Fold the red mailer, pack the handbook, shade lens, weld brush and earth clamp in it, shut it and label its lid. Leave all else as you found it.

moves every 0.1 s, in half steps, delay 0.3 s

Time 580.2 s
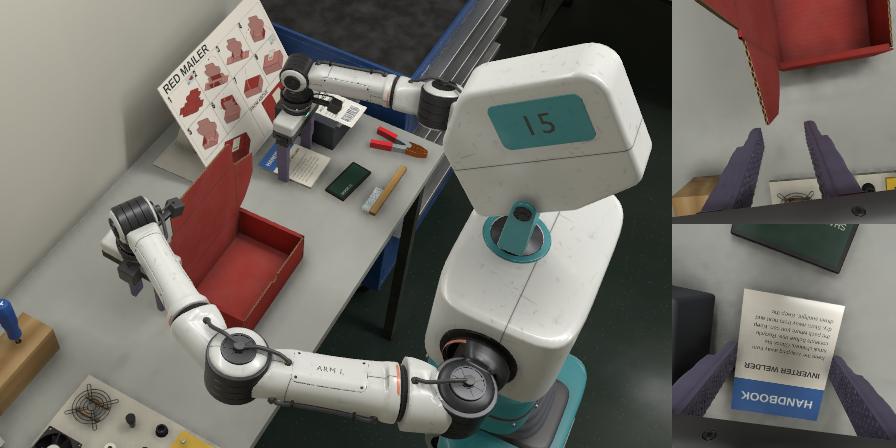C551 R499867592500600500458500409100e570794566 L439834474497599513588509454045e485768404

R523448430
R533472414499502498500
R538490405
R527498400496502499500
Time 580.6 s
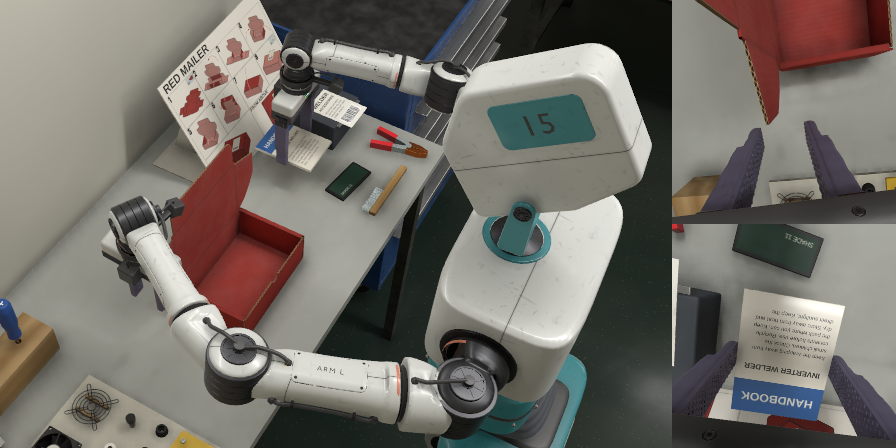C551 R499848586499600501457500410100e573786571 L439834474497599513588509454045e485768404

R511500399
R481502401498502499500
R457504404e442498464
R448502408499502498500
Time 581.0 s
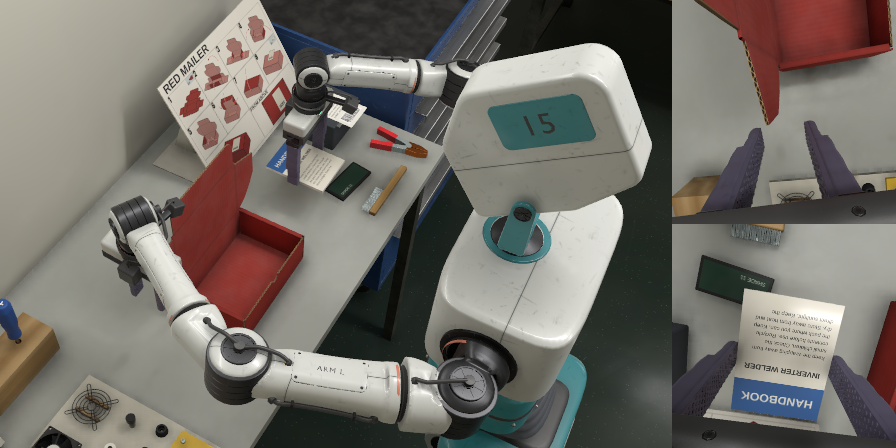C551 R506844566499600501456501410100e580789574 L439834474497599513588509454045e485768404

R445498409
R445500409499502502500
R445500409
R448500408499502502500
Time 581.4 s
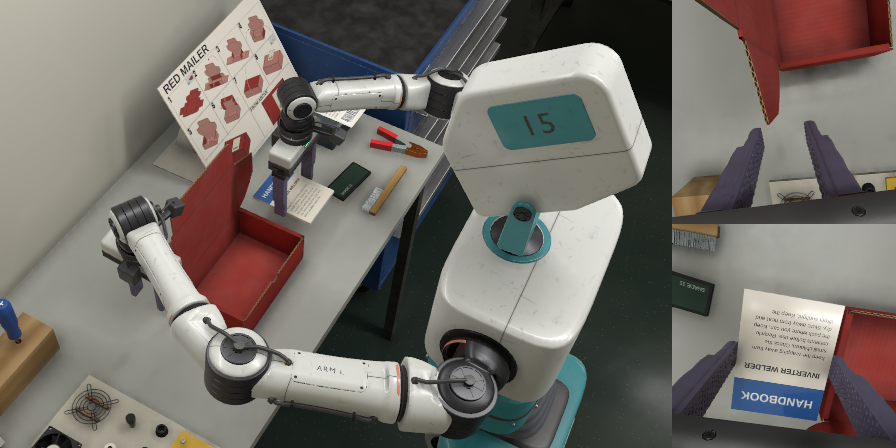C551 R499844545500600500455500411100e569789567 L439834474497599513588509454045e485768404

R447500410
R447502410
R454504414
R472502446
